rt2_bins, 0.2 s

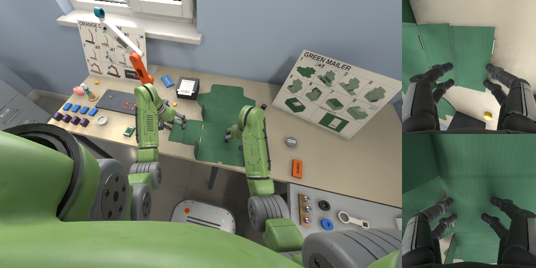R 495 -72 18, 17 4 -98, -9 100 2, 68, tips 18 -36 146, 18 48 145, -18 32 146, -18 -32 146. L 497 243 29, 13 -33 -94, -4 94 -34, 60, tips 19 38 146, 18 -38 147, -18 -38 147, -18 38 147. Base. Camera 93 16 722, 48 12 -87, 24 -97 0

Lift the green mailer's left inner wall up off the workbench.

0 128 128 128 128 128 128 148 128 128 128 128 128 128 128 128 128 128 128 128 128 122 128 128 128 128 134 128 128 128 128 128 128 128 128 128 128 128 128 128 128 128
